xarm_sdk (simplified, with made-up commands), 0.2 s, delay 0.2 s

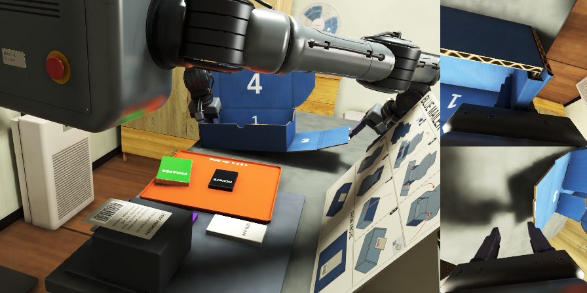R 651 -436 1011, 31 49 -81, -11 87 48, 58. L 597 28 954, 42 -9 -90, -14 98 -16, 15. Base. Camera -491 -507 1403, 84 39 -38, 44 -89 7
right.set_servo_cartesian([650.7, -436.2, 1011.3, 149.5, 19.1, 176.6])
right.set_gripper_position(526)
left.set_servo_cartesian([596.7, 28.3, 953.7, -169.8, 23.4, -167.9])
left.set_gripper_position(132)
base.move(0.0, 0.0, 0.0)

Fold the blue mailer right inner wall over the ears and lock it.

right.set_servo_cartesian([648.0, -410.1, 1036.4, 142.7, 17.6, 174.8])
right.set_gripper_position(528)
left.set_servo_cartesian([597.2, 26.9, 952.7, -172.2, 23.7, -168.8])
left.set_gripper_position(86)
